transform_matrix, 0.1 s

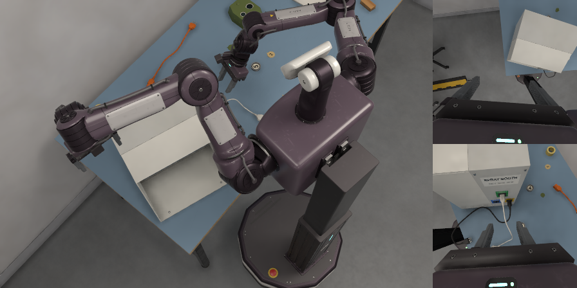R 479 -35 284, 11 44 -89, 98 -18 4, 50. L 371 489 598, 0 0 -100, 0 -100 0, 110. Base. Camera -274 497 1700, 37 -22 -90, -64 -77 -7
right matrix: 0.142 0.984 0.112 0.479 0.882 -0.177 0.436 -0.035 0.449 0.037 -0.893 0.284; gripper: 0.050
left matrix: 1.000 0.000 -0.002 0.371 0.000 -1.000 -0.001 0.489 -0.002 0.001 -1.000 0.598; gripper: 0.110
base: 0.000 0.000 0.000

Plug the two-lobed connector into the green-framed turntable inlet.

done
